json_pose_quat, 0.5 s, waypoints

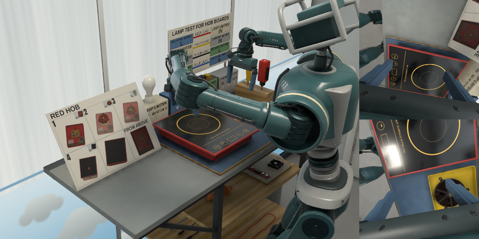R 380 -329 235, 5 16 -99, 94 -34 -1, 110. L 496 -7 243, -6 -16 -99, 94 -35 0, 110. Base. Camera -119 1390 986, 37 -81 -46, -91 -41 0
{"right": {"position": [0.380, -0.329, 0.235], "rotation": [0.049, -0.817, -0.571, -0.066], "gripper": 0.110}, "left": {"position": [0.496, -0.007, 0.243], "rotation": [0.049, 0.819, 0.567, -0.071], "gripper": 0.110}, "base": [0.000, 0.000, 0.000]}

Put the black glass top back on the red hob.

{"done": true}
